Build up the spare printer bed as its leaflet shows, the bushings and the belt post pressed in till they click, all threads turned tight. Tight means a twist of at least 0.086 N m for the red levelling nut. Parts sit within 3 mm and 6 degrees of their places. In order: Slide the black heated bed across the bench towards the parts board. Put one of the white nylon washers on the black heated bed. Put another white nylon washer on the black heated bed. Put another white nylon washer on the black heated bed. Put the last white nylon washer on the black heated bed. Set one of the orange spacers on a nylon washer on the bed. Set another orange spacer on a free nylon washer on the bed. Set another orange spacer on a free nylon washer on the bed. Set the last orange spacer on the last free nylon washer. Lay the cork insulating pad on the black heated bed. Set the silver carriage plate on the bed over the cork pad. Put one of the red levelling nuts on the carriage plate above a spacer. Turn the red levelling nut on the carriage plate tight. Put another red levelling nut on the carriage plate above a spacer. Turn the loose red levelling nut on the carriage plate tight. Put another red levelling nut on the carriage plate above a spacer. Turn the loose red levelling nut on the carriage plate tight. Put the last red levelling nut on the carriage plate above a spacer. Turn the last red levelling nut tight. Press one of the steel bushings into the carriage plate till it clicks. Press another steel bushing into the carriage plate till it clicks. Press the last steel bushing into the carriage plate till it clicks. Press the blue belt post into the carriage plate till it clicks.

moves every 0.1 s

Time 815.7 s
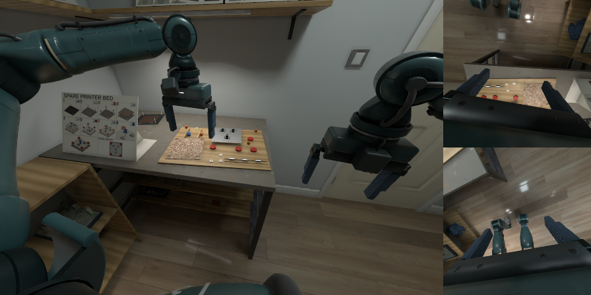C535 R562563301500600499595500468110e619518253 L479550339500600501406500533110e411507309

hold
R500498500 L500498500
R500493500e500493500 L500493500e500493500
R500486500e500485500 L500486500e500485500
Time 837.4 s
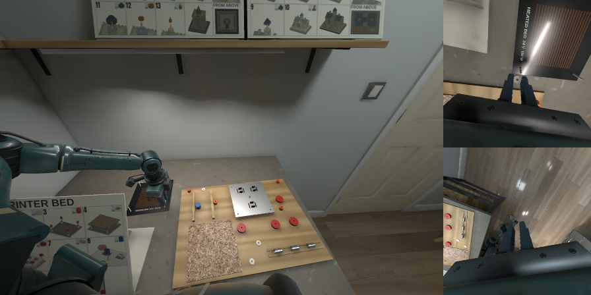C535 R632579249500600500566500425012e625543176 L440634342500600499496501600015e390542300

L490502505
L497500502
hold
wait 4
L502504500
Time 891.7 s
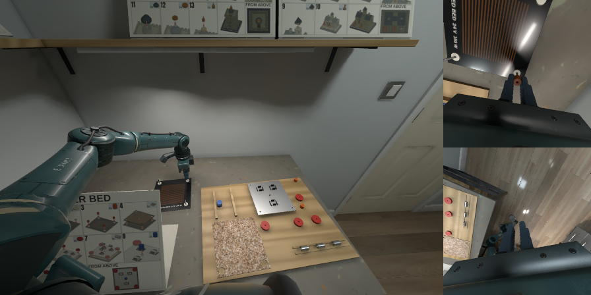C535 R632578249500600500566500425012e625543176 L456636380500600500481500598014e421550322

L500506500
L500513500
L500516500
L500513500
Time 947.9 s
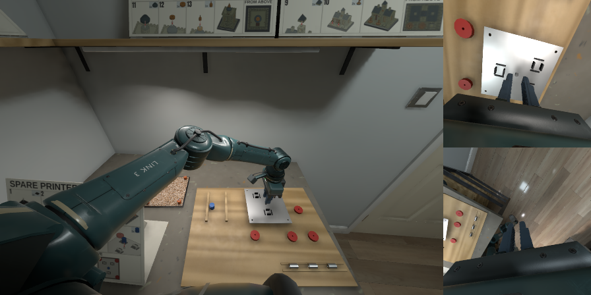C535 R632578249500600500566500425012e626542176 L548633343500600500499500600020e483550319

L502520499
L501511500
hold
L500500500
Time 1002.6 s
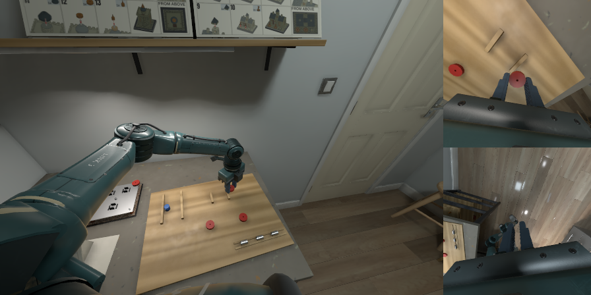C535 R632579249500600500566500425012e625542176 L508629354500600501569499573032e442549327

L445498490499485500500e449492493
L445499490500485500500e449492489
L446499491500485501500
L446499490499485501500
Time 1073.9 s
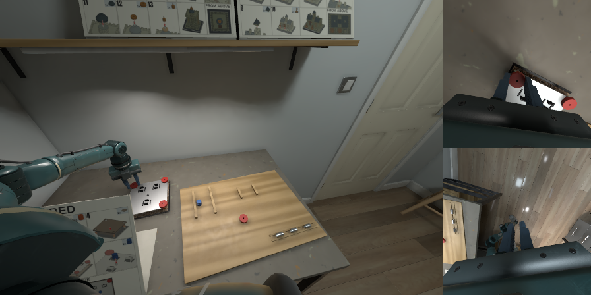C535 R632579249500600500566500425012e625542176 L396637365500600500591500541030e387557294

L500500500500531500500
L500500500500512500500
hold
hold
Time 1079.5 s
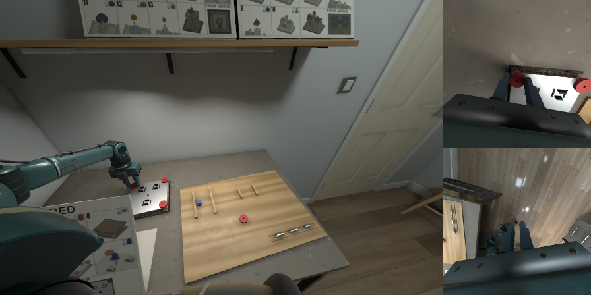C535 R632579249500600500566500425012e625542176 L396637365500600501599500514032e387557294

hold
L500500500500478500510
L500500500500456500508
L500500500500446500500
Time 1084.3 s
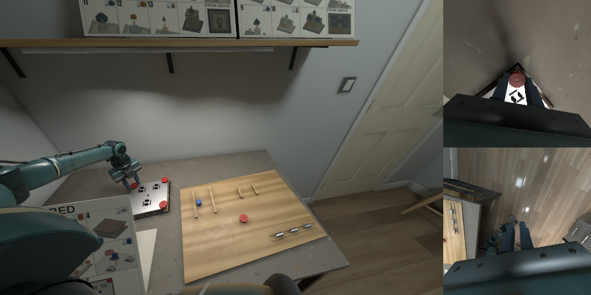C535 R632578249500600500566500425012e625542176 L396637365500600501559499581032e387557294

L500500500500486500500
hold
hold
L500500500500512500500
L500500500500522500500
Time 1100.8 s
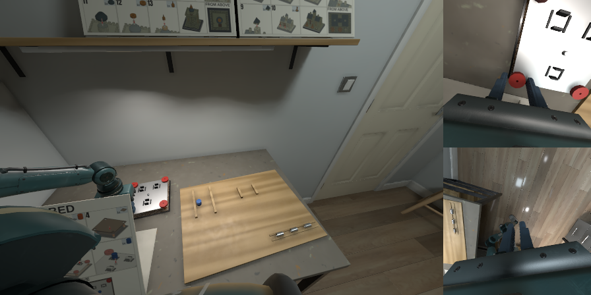C535 R632578249500600500566500425012e626542176 L406636331500600500593500536040e375541276

L500500500500446501500
L500500500500446501500
L500500500500447500500
L500500500500446500500
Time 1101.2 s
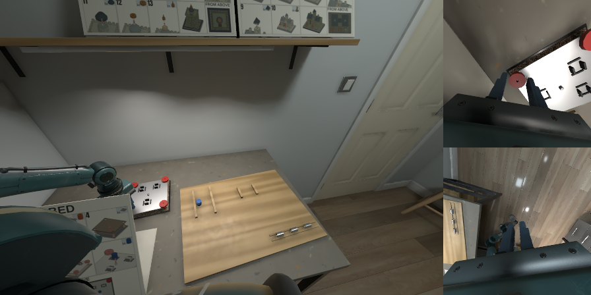C535 R632578249500600500566500425012e625542176 L406636331500600500540500592040e375541276

L500499500500445501500
L500500500500446501500
L500500500500447500500
L500500500500447500500
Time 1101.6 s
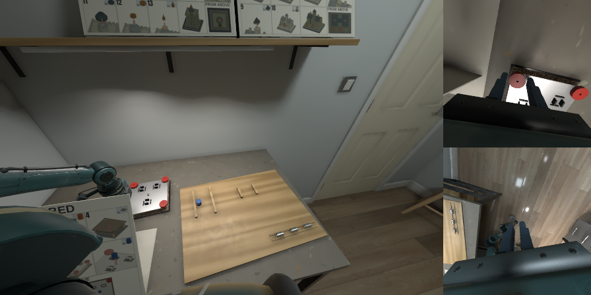C535 R632578249500600500566500425012e626542176 L406636331500600500463500593040e375540276

L500500500500446501500
L500500500500454501484
L500500500500490500500
L500500500500530499500
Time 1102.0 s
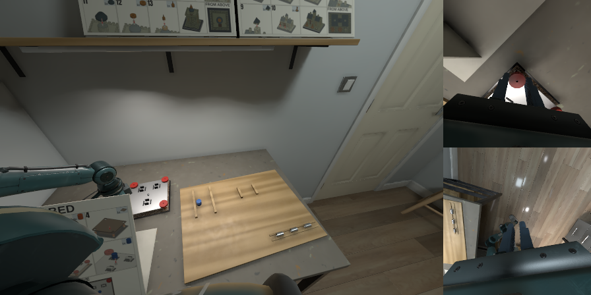C535 R632578249500600500566500425012e626542176 L406636331500600500432500574032e375540276

L500500500500550499500
L500500500500554500500
L500500500500554500500
L500500500500554499490
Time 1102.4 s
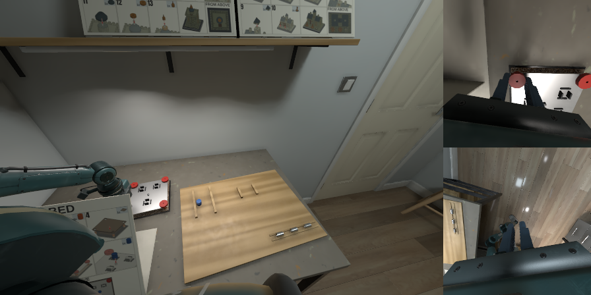C535 R632578249500600500566500425012e626542176 L406636331500600500494500600032e375540276

L500500500499554499500
L500500499499553500500
L500500499500553500500
L500500499500554500500
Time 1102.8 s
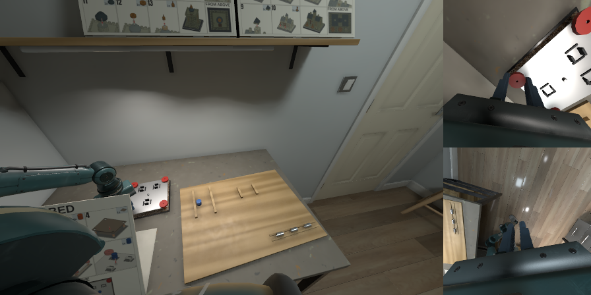C535 R632578249500600500566500425012e626542176 L406636331500600500574500568031e375540276

L500500499499554500500
L500500500499554499500
L500500500499553499500
L500500500500549500500
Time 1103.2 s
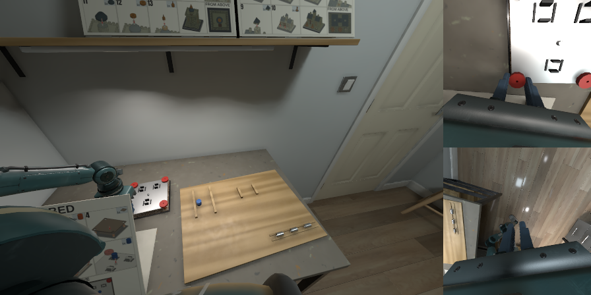C535 R632578249500600500566500425012e626542176 L406636331500600499600500496031e375540276

L500500500501532500500
hold
L500500500500502500500
hold
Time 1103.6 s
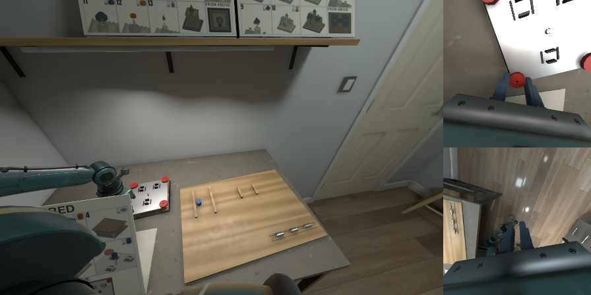C535 R632578249500600500566500425012e626542176 L406636331500600500597500477031e375540276

L500500500500497500510
L500500500500478500508
L500500499500458500500
L500500500500448500500
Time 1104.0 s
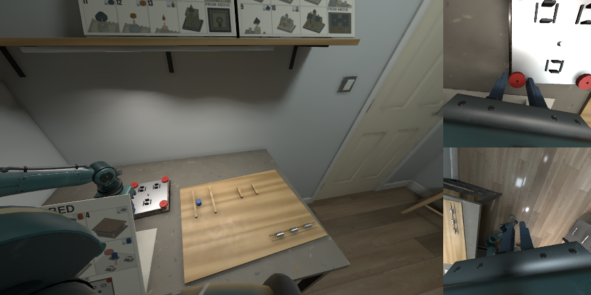C535 R632578249500600500566500425012e626542176 L406636331500600500599500517039e375540276

L500500500500447500500
L500500500500447500500
L500500500500446501500
L500500499500446501500
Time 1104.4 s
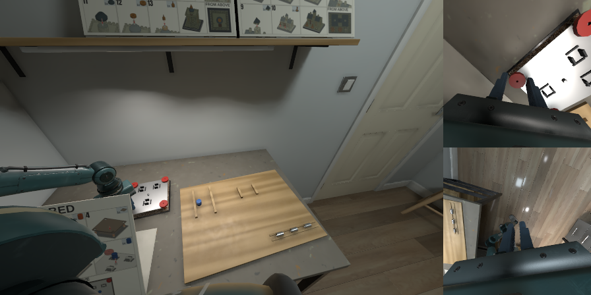C535 R632578249500600500566500425012e626542176 L406636331500600500557500582039e375540276

L500500499500447500500
L500500500500446500500
L500500500500447501500
L500500500500446501500
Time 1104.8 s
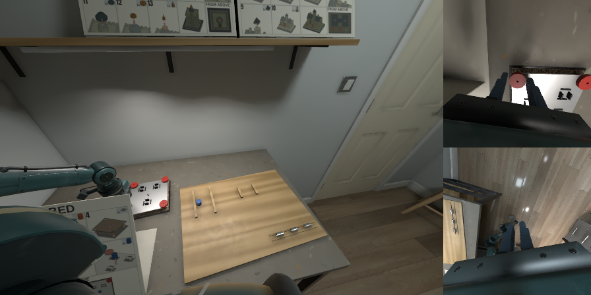C535 R632578249500600500566500425012e626542176 L406636331500600500483500599039e375540276

L500500500500446500500
L500500500500446500500
L500500500500453500485
L500500500500490500500
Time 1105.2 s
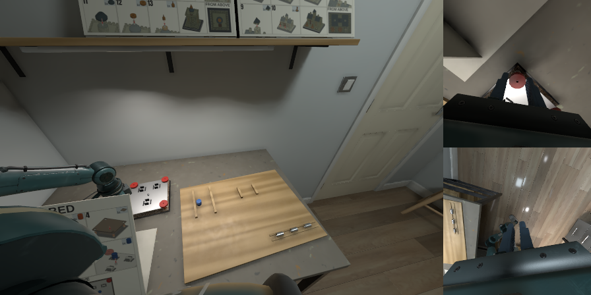C535 R632578249500600500566500425012e626542176 L406636331500600500425500566033e375540276

L500500500500530500500
L500500500500550500500
L500500500500554500500
L500500499500554500500
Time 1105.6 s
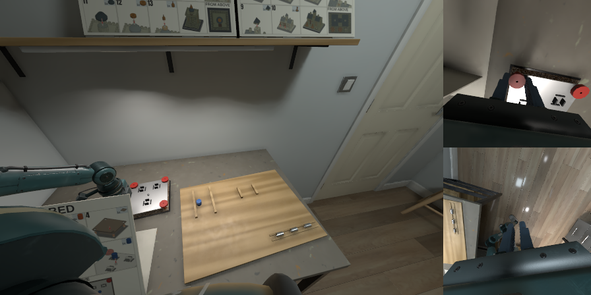C535 R632578249500600500566500425012e626542176 L406636331500600500485500599032e376540276

L500500499500554499500
L500500499500553499500
L500500500499554500500
L500500499500554500500
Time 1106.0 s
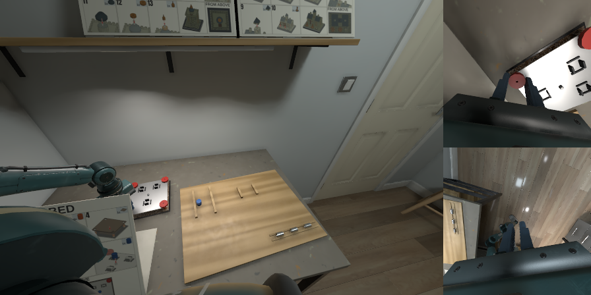C535 R632578249500600500566500425012e626542176 L406636331500600500560500580032e376540276

L500500499500554500500
L500500500499554500500
L500500500499554500500
L500500500500554500500
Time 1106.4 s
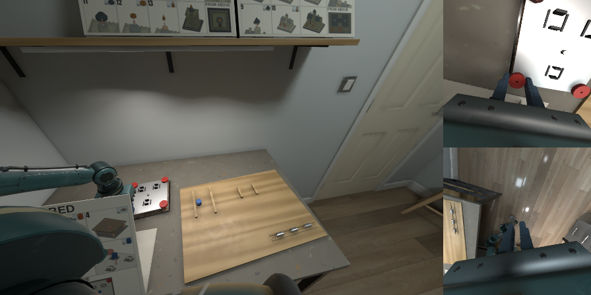C535 R632578249500600500566500425012e626542176 L406636331500600500599500514032e376540277

L499500500500550500500
L499500500500531500500
L499500500500512500500
hold
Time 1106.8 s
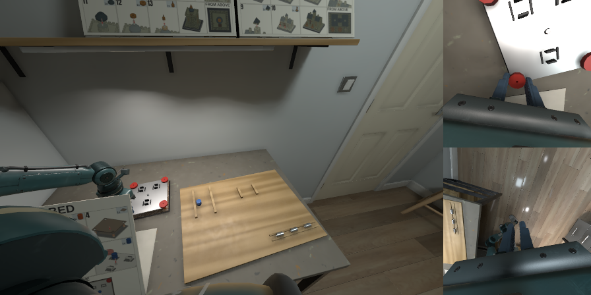C535 R632578249500600500566500425012e625542176 L406636331500600500597501476032e376539277

hold
L499500499500478500510
L499500499500456500507
L500500500500446500500
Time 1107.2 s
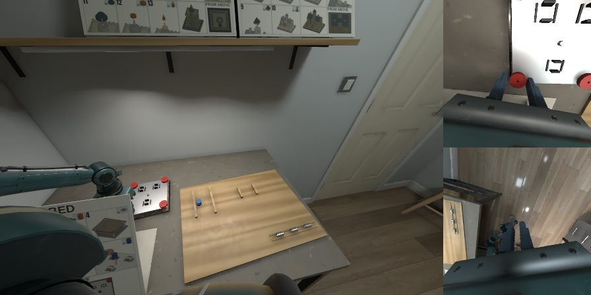C535 R632578249500600500566500425012e626542176 L405636331500600500599500516039e376539276

L501499500500446500500
L501500500500446500500
L500500500500446500500
L500500500500446501500
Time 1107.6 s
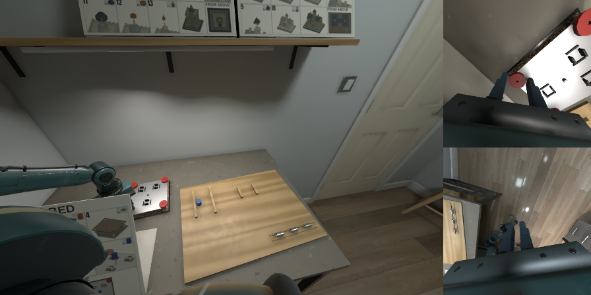C535 R632578249500600500566500425012e626542176 L406636331500600500558500582039e376539276

L500500500500446501500
L501500499500447500500
L500500499500447500500
L500500500500446501500
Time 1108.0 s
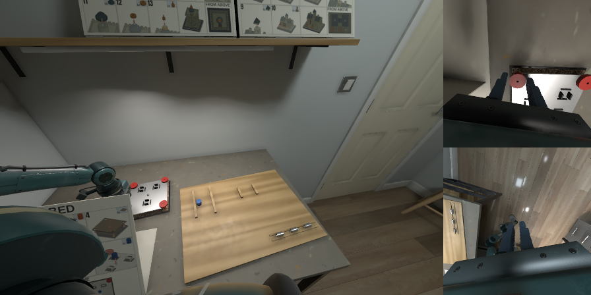C535 R632578249500600500566500425012e626542176 L406636331500600500483500598039e376539276

L500500500500446501500
L500500500500447501500
L500500500500453500485
L500500500500490500500
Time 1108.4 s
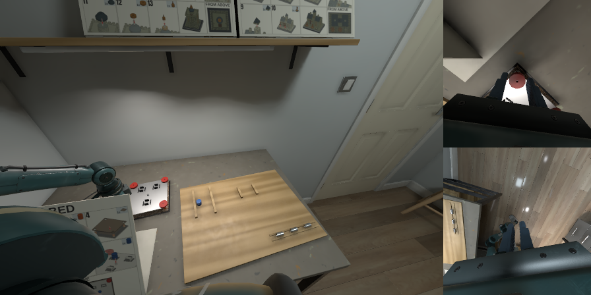C535 R632578249500600500566500425012e626542176 L406636331500600500424500566039e376539277

L500500500500530500500
L500500500500550500500
L500500500500554499500
L500500500500553499500
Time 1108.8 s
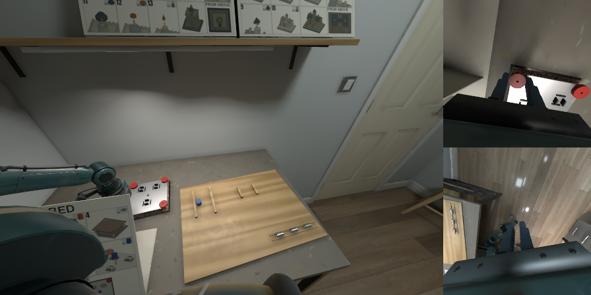C535 R632578249500600500566500425012e626542176 L406636331500600500485500599031e376539276

L500500500500553500500
L500500499500554500500
L500500499500555499500
L500500499500554499491
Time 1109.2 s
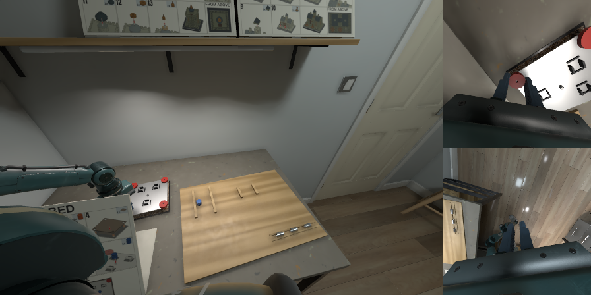C535 R632578249500600500566500425012e625542176 L406636331500600500560500580030e376539276

L500500500500553500500
L500500500500554500500
L500500499500554499500
L500500499499554499500
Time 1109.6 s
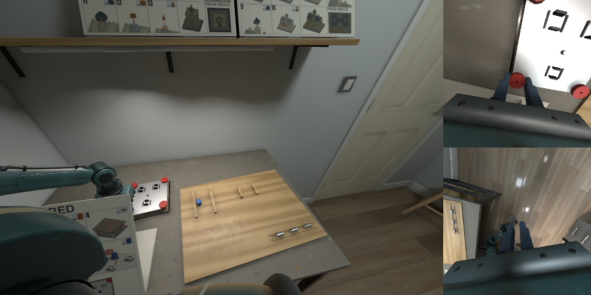C535 R632578249500600500566500425012e625542176 L406636331500600500599500514030e376539276

L500500499499550500500
L500500500500532500500
hold
hold
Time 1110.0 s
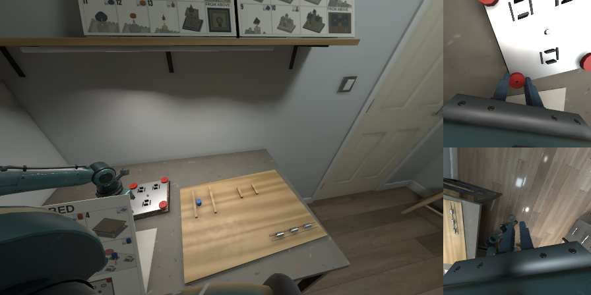C535 R632578249500600500566500425012e625542176 L406636331500600500597500476030e376539277

hold
L499500500500478500510
L499500500500456500500
L500500500500447500500
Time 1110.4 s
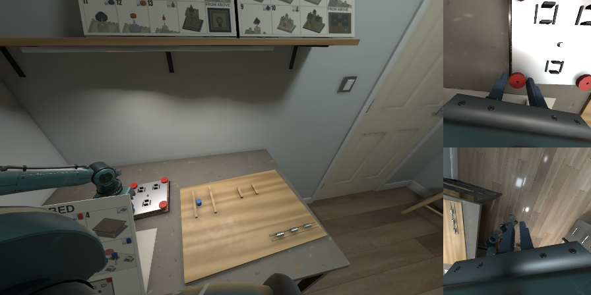C535 R632578249500600500566500425012e626542176 L405636331500600500599500517040e376538277

L501500500500447500500
L500500500500446500500
L500500500500446501500
L500500500500446501500
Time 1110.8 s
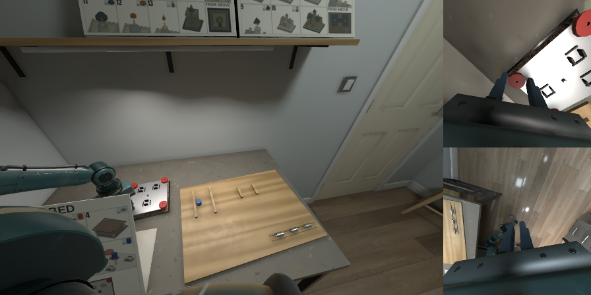C535 R632578249500600500566500425012e626542176 L406636331500600500558500582040e376538277

L501500500500447500500
L500500500500446500500
L499500500500446501500
L500500500500446501500
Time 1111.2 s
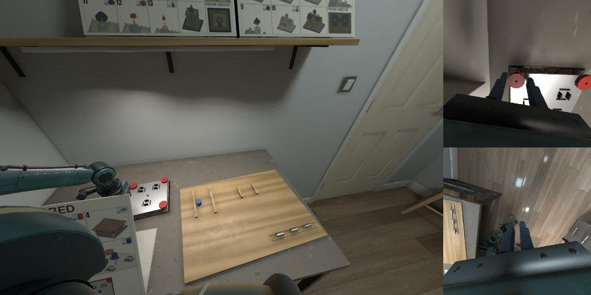C535 R632578249500600500566500425012e626542176 L405636331500600500483500599040e376538277

L501500500500447500500
L500500500500447500500
L499500500500454501484
L500500500500490501500
